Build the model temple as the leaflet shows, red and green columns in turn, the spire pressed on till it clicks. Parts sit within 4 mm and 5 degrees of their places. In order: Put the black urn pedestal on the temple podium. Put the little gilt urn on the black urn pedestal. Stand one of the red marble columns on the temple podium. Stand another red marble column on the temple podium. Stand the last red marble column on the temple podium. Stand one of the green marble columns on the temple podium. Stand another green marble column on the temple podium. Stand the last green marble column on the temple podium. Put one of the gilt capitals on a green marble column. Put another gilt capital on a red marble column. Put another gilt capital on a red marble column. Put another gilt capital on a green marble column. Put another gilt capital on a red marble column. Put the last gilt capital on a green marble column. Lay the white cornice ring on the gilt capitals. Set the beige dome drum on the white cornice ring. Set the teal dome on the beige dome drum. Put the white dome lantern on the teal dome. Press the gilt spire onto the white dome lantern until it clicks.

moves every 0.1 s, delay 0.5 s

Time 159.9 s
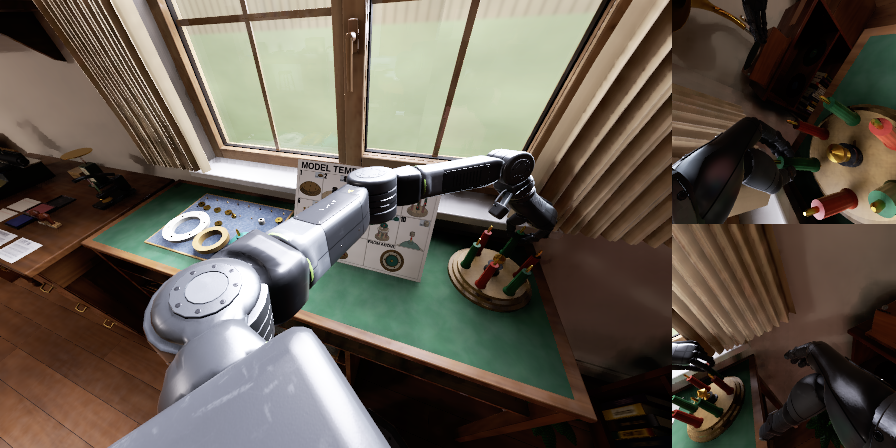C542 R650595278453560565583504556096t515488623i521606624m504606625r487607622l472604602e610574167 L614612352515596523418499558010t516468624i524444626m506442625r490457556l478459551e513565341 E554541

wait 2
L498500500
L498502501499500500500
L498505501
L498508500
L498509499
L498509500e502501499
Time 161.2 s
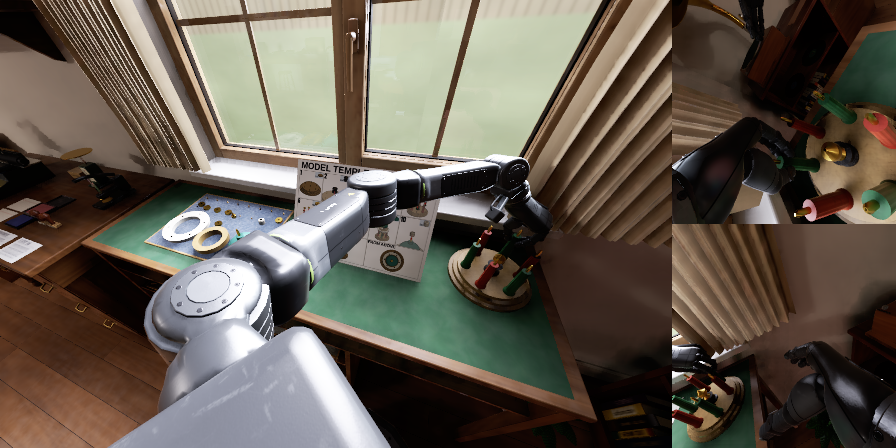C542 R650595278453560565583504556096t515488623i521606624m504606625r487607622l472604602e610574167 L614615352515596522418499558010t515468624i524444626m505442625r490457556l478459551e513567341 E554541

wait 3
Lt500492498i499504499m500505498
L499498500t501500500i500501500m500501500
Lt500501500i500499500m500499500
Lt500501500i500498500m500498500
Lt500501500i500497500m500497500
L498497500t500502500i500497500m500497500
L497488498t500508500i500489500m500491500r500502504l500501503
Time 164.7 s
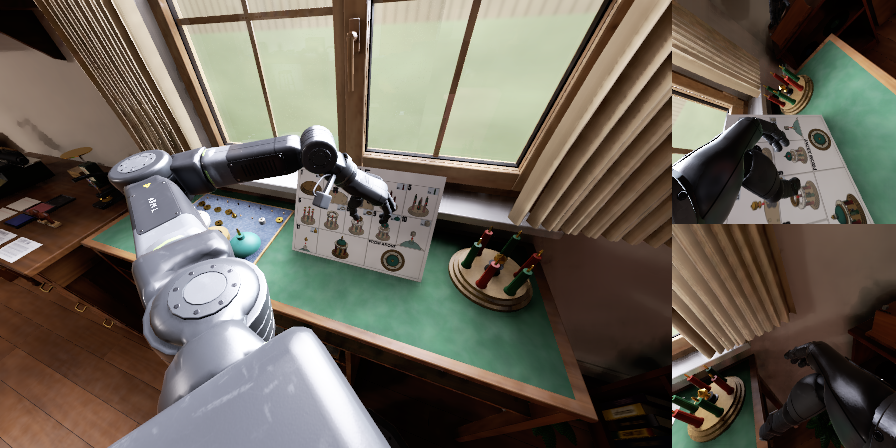C542 R650595279453560565583504556096t515488623i521606624m504606625r487607622l472604602e611574167 L513593357503597525401500512049t515485624i524422625m506421626r490460566l478461560e414551337 E554541

L447500516499488501500
L448502517499485500500
L450505518500482500500e488500470
L452507520500481501500e491501476
L454511523500480501500e495500484
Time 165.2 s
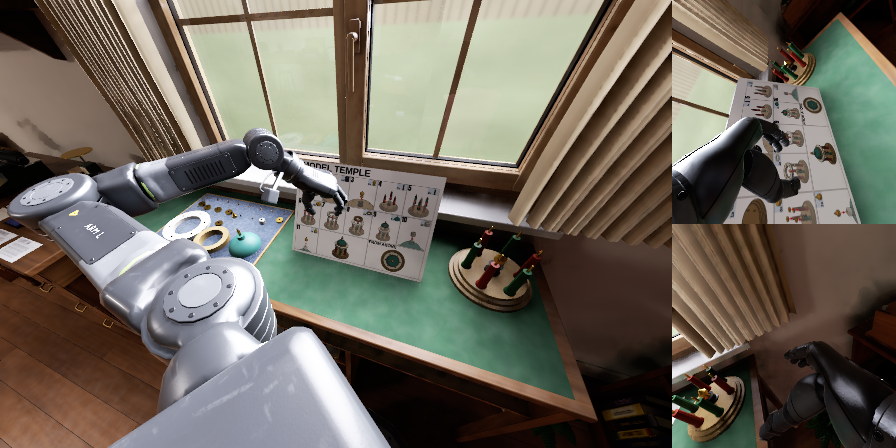C542 R650595279453560565583504556096t515488623i521606624m504606625r487607622l472604602e611574167 L484593366500597525400500497049t515485624i524421625m506421626r490460566l478461560e397550316 E554541

L456515525500479501500e497498489
L461522527500479501500e499499496
L467527530501480500500
L475533532501480500500
L481536533500480501500
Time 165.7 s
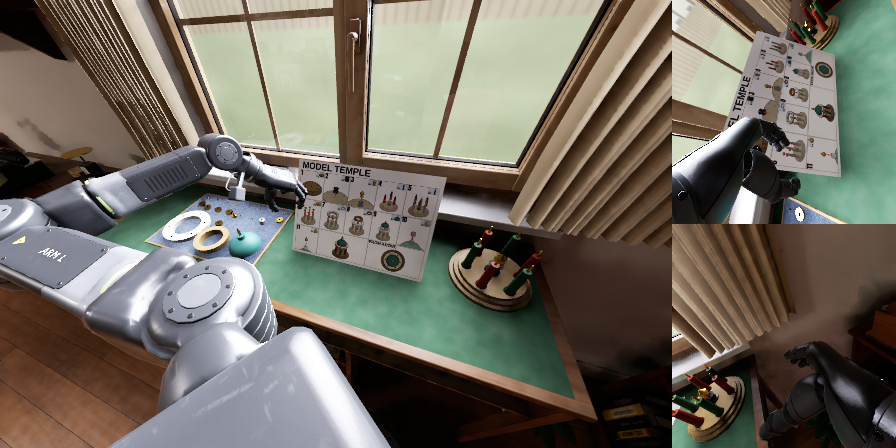C542 R650595279453560565583504556096t515488623i521606624m504606625r487607622l472604602e611574168 L458596375493597523405500469049t515485624i524421625m506421626r490460566l478461560e390550301 E554541

L488537533500484501500
L492536533501489500500
L497535532501494500500
L501532530
L505526525
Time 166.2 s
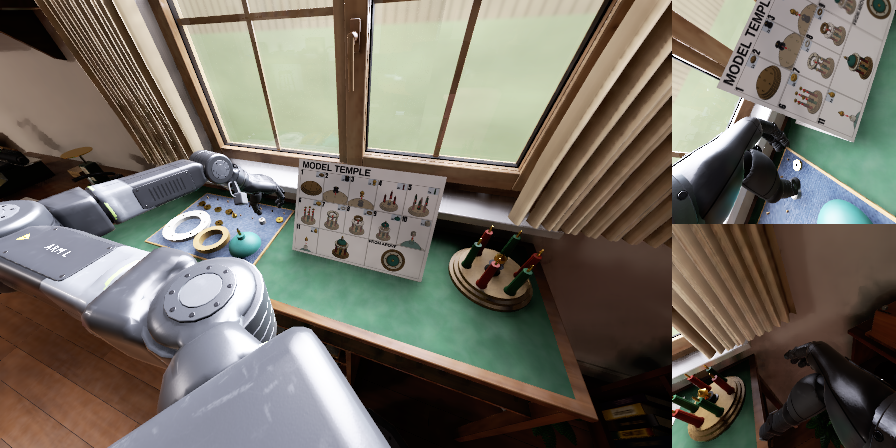C542 R650595279453560565583504556096t515488623i521606624m504606625r487607622l472604602e611574167 L440609390485597518423500437049t515485624i524422625m506421626r490460566l478461560e390550300 E554541

L506519519
L505509510
L503502503
hold
hold
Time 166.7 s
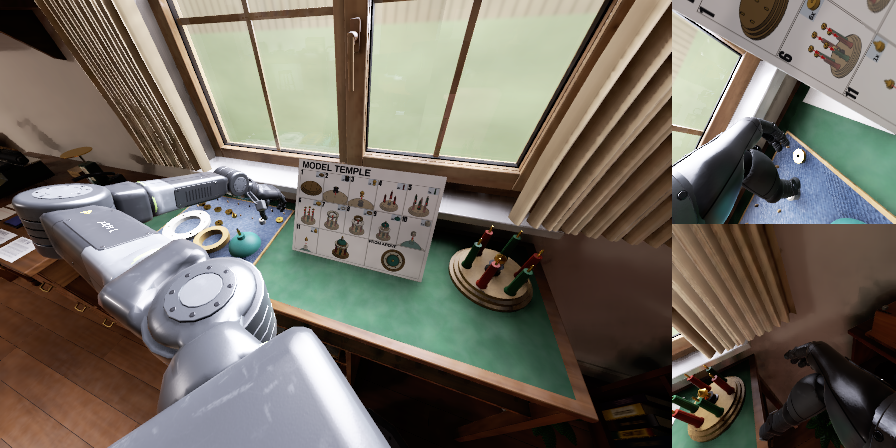C542 R650595278453560565583504556096t515488623i521606624m504606625r487607622l472604602e611574167 L436627406483597516432500426049t515485624i524422625m506421626r490460566l478461560e396552314 E554541

hold
hold
hold
L503499499
hold
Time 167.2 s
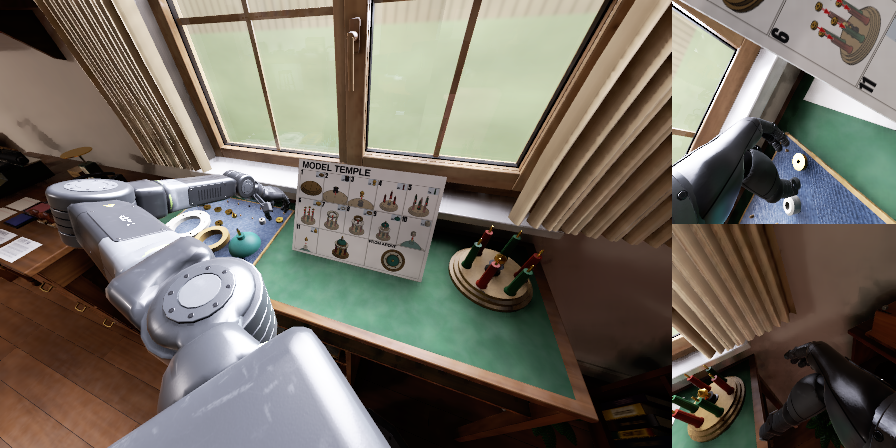C542 R650595278453560565583504556096t515488623i521606624m504606625r487607622l472604602e611574167 L438631410483597516432500427049t515485624i524422625m506421626r490460566l478461560e399553320 E554541

hold
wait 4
L501507500t500495500i500505500m500506499
L500515500e503504504
L500518500t500495500e504505506
L500514500t500496500i500504500m500505500e503504504
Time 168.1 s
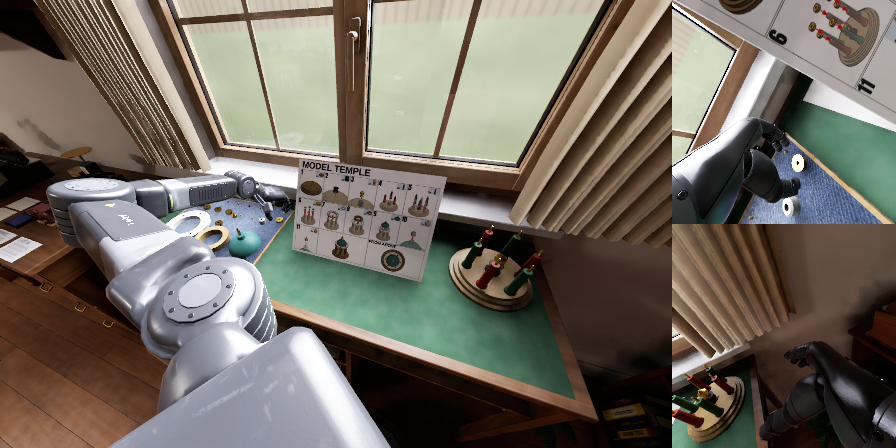C542 R650595278453560565583504556096t515488623i521606624m504606625r487607622l472604602e611574167 L438632410483597516432500427049t515485624i524422625m506421626r490460566l478461560e400553321 E554541

L501507499t500496500i500504500
L500502499t500496500i500504500m500504500
Lt500496500i500504500m500504500
Lt500496500m500504500
Lt500495500i500504500m500504500
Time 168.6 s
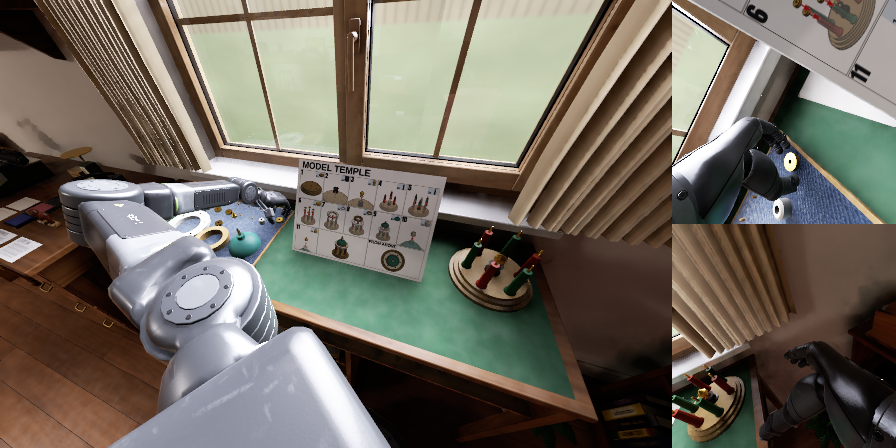C542 R650595279453560565583504556096t515488623i521606624m504606625r487607622l472604602e611574167 L438638410483597516432500427039t515480624i524426625m506427625r490460566l478461560e401555322 E554541

Lt500495500i500504500m500504500
Lt500498500i500504500m500504500
Lt499501500i500505500m500499500
L499498498i500505500m500499500
L499495498i500505500
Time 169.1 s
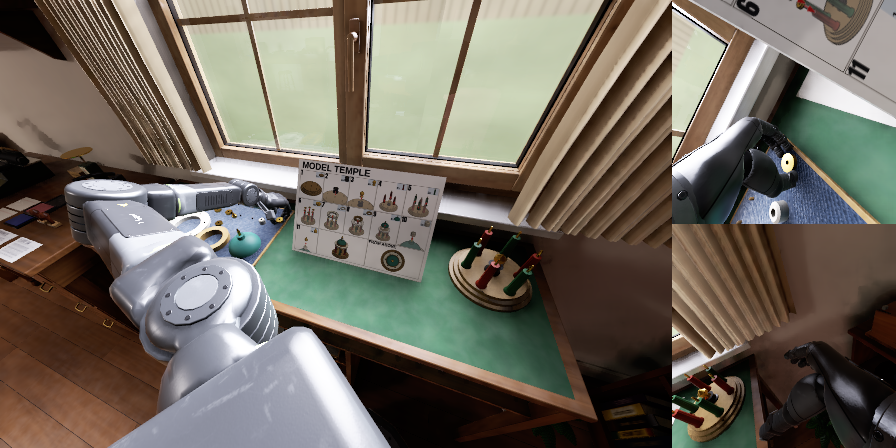C542 R650595279453560565583504556096t515488623i521606624m504606625r487607622l472604602e611574167 L439638410483597517432501427028t515475625i523430625m506434625r490460566l478461560e401555323 E554541

L499490499i500506500
L500485499t501493498i500501499m500502499
L501485499t501488497i500503498m500505498r500500497l501499498
L501488499t501486497i499503499m500507498
L501493500t500502501i500500501m500501501r500500501l500500501
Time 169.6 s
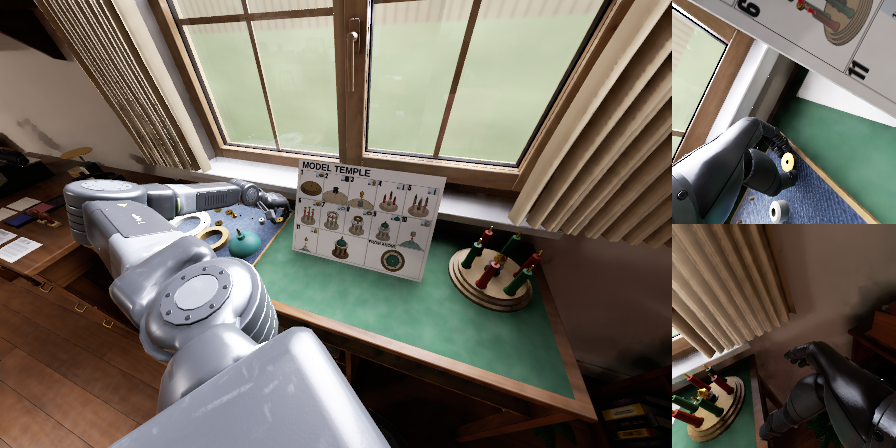C542 R650595279453560565583504556096t515488623i521606624m504606625r487607622l472604602e611574167 L438638410483597516432500427025t515474625i524435626m506434626r490460566l478461560e401555323 E554541

Lt499502502i500501501m500502501r500500502l500500502
Lt499502502i501503501m500503501
Li500505500
L500498499t500495500i500505500m500505500
Lt500495500i500506500m500505500
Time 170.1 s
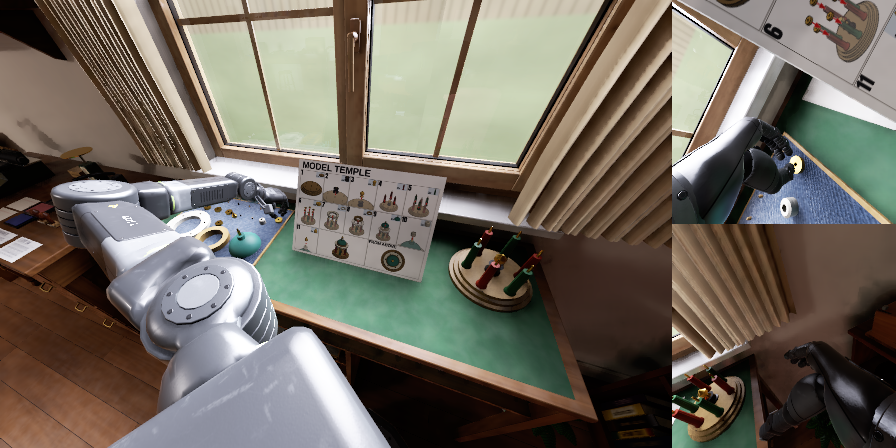C542 R650595279453560565583504556096t515488623i521606624m504606625r487607622l472604602e611574167 L438633410482597516432500427008t516463622i523440624m506440624r490460564l479460558e400554321 E554541

Lt500495500i500505500m500505500
L501496498t500495500i500504500m500505500
L502486495t500495500
L504474489500501500500t500496499i499503499m500502499l500500499
L507464478500504500500t501490497i499506498m500505498r500500498l500500498
